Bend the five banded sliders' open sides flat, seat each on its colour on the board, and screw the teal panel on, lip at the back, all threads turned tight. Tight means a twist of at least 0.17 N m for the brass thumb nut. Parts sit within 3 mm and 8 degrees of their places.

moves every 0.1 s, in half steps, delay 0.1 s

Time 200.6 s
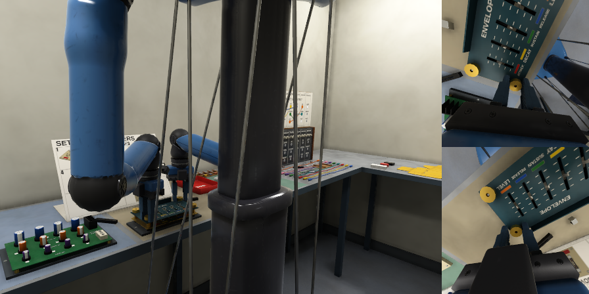C509 R464592500500600500408500462023e530541455 L446592455500600500583500445023e444540375

hold
hold
hold
hold
R502500499500548500500 L500498500500546500500
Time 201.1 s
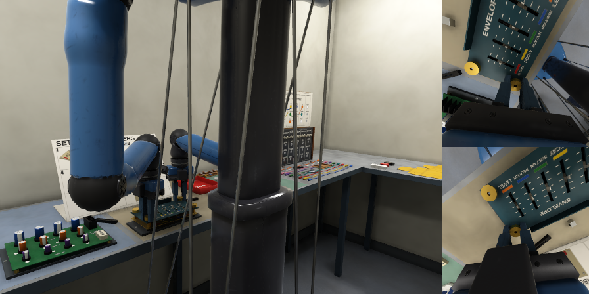C509 R464592500500600500408500460022e530541455 L446592455500600500583500445022e444540375

R502500499500594500500 L500500500500594500500
R502500499500610500500 L500500500500608500500
R502500499500612500500 L500498500500608500500
R502500499498612499500 L500500500500610500500
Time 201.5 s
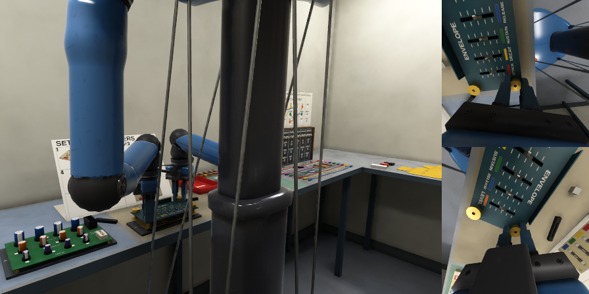C509 R464592500500600500411500545022e530541454 L447592455500600500511500401022e444540375

R502500499498610499500 L499500502500610500500
R502500499500610500500 L499500502500608500500
R502500499500610500500 L499498502500608500500
R502500501500610500500 L499498502502610501500
